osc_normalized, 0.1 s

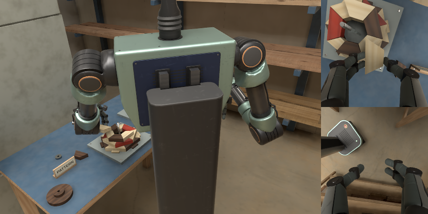R 361 -300 182, 1 0 -100, 86 -51 0, 48, tips 0 -33 146, 12 32 147, -12 32 147. L 521 309 129, -10 -15 -98, -83 55 0, 36, tips 0 26 145, 12 -27 146, -12 -26 146. Base. Camera -639 132 883, 86 -11 -50, -16 -99 -6

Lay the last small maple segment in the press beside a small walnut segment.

[0.000, 0.000, 0.000, 0.000, 0.000, 0.000, 0.24, 0.000, 0.000, 0.000, 0.000, 0.000, 0.000, 0.000, 0.000, 0.000, 0.115, -0.125, -0.019, 0.002, 0.001, 0.110, 0.67, 0.000, 0.000, 0.000, 0.000, 0.000, 0.000, 0.000, 0.000, 0.000, 0.000, 0.000, 0.000]
